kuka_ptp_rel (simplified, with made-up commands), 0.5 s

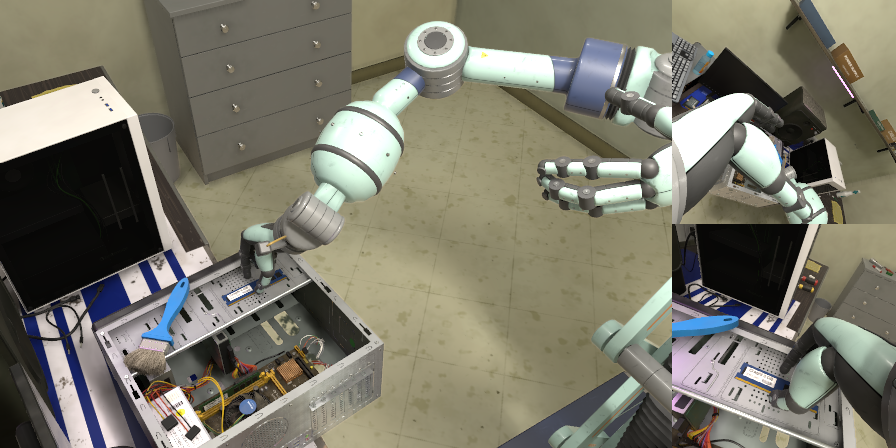R joints 94 53 -117 82 -126 74 -47, 631 -482 803, 27 2 -96, 8 -100 0, 14, tips 15 26 124, 15 67 126, 6 43 74, -10 40 66. L joints 93 15 -53 133 -133 95 -18, 397 -109 1242, 23 -96 -18, -92 -27 27, 96, tips 15 12 123, 21 -106 124, 4 -106 125, -13 -107 122. Torso joints 324. Camera 849 216 1598, -35 -64 -68, -87 49 -1

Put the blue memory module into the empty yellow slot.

R: PTP_REL {A1 -0.94, A2 -0.62, A3 -0.21, A4 -0.88, A5 -0.36, A6 -0.45, A7 0.32}
L: PTP_REL {A1 -0.02, A2 -0.03, A3 -0.05, A4 -0.09, A5 -0.04, A6 -0.06, A7 -0.04}
